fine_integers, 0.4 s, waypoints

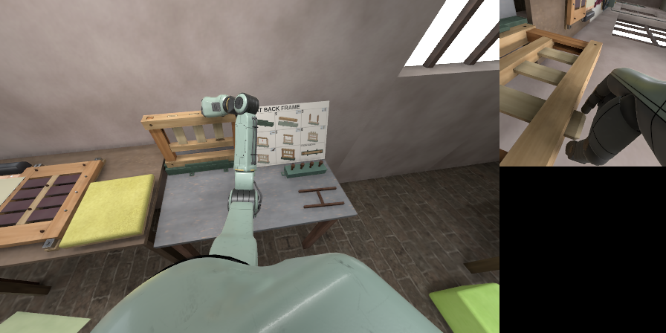R 742 -381 407, 78 -45 -44, 50 86 0, 34, tips 19 19 149, 19 93 150, 8 52 89, -13 48 78. Base. Head -40 50. Camera 89 -50 833, 49 -41 -77, -64 -77 0
74248,-38136,40728,5357,19671,-3301,3444,1922,1910,14860,1912,9283,14985,820,5243,8851,-1338,4841,7816,0,0,0,-6983,8721

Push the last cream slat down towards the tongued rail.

73988,-39223,42728,5354,19669,-3303,3500,1964,1857,14861,1918,9296,14974,820,5245,8907,-1338,4849,7963,24,0,0,-6964,8722
